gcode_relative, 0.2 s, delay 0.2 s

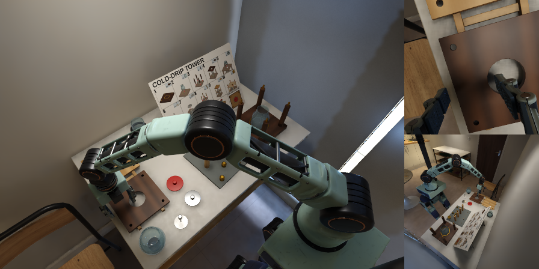R 517 377 52, 1 0 -100, -2 -100 0, 74. Base. Camera 79 401 914, 45 -41 -80, -67 -75 1

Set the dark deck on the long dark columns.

G91 G1 X0.0 Y0.1 Z-4.1
